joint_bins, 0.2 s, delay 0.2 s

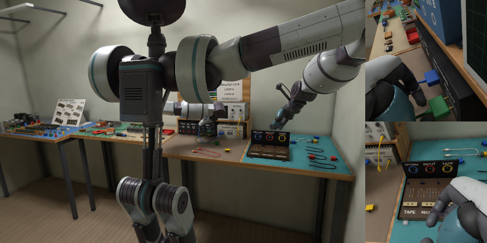R joints 36 108 -54 128 102 -26 41, 414 -412 1046, -16 57 -80, 94 -17 -31, 10, tips 24 37 133, 26 80 135, 9 54 93. L joints 72 15 -82 76 32 -110 153, 757 45 880, 29 0 -96, 1 -100 0, 10, tips 24 -36 134, 26 -78 135, 9 -54 93. Torso joints 553. Base. Camera -735 -451 1383, 88 41 -24, 41 -91 -6

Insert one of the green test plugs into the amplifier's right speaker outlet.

128 128 128 128 128 128 128 21 128 128 128 128 128 128 128 128 128 128 127 128 125 128 129 127 5 128 127 128 128 130 127 128 128 128 128 128 128 128
